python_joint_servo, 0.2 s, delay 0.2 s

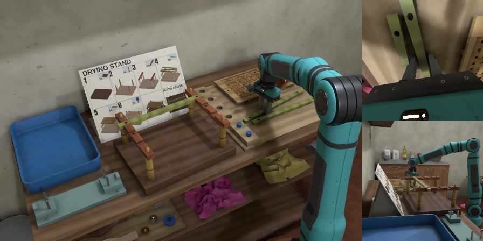R joints 21 3 111 0 66 61, 620 -216 24, 0 0 -100, 99 13 0, 31. Base. Camera -347 675 975, 70 -35 -62, -48 -88 -4
arm.servo_j([0.370, 0.054, 1.934, 0.003, 1.153, 1.071])
arm.gripper.move(0.031)
base.move(0.000, 0.000, 0.000)

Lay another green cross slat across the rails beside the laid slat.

arm.servo_j([0.370, 0.053, 1.930, 0.004, 1.159, 1.070])
arm.gripper.move(0.000)
